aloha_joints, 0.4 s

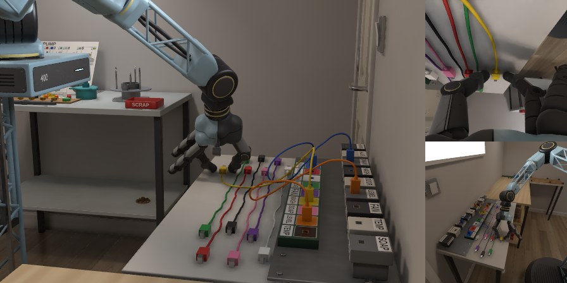R joints 58 75 61 120 119 -35 35, 589 54 24, -1 51 -86, -100 -4 -1, 27, tips 0 -26 176, 30 124 158, 0 25 178, -30 125 157. Torso joints 597. Base. Camera 799 -1277 394, -17 96 -22, 98 17 0
[1.013, 1.302, 1.068, 2.094, 2.074, -0.612, 0.608, 0.18, 0.000, -0.026, 0.176, 0.030, 0.124, 0.158, 0.000, 0.025, 0.178, -0.030, 0.125, 0.157, 0.597, 0.000, 0.000, 0.000]

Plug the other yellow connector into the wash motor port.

[1.010, 1.304, 1.065, 2.091, 2.074, -0.614, 0.609, 0.04, 0.000, -0.021, 0.176, 0.030, 0.126, 0.156, 0.000, 0.017, 0.178, -0.030, 0.125, 0.157, 0.596, 0.000, 0.000, 0.000]
